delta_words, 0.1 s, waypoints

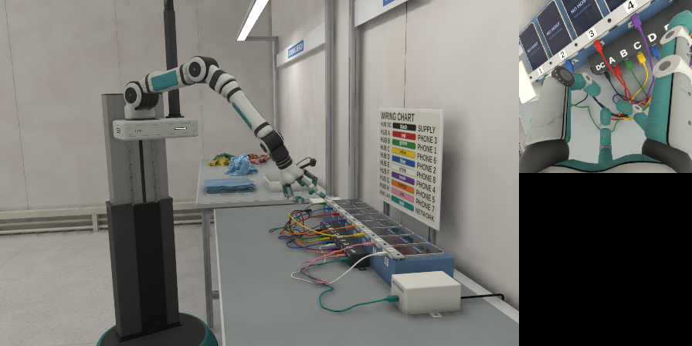R 166 361 1625, 50 86 12, -84 51 -20, 34, tips 0 -25 132, 109 -35 132, 15 20 132, -15 20 133, -113 -36 129. Base. Camera 1366, 0 16 99, 100 3 0

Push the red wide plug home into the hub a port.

R left 9 near 14 ccw 1 tipleft 1 close 1t500500501i504499496m500500500r500500499l500499500 B500500500
